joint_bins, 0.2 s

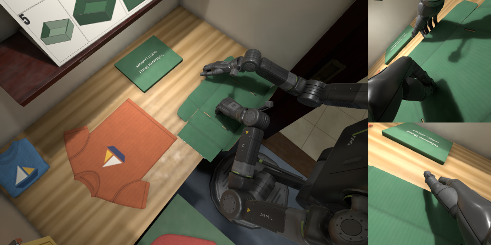R joints 30 13 -21 82 24 -64 25, 572 -127 7, 0 31 -95, 100 0 0, 0, tips 64 96 79, 23 80 105, 5 84 111, -14 78 106, -31 69 91. L joints 30 13 -60 105 0 -78 49, 429 -32 18, 11 -3 -99, -96 26 -12, 0, tips 11 -43 124, 21 -47 124, 4 -52 126, -13 -51 122, -28 -53 109. Torso joints 323. Base. Camera 368 413 857, 19 -31 -93, -76 -64 6

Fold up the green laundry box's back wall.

128 128 128 128 128 128 128 0 128 128 128 129 128 127 128 128 128 128 128 128 128 128 128 128 128 128 128 128 129 128 0 128 128 128 128 128 128 128 128 128 128 128 128 128 128 128 128 128 128 128
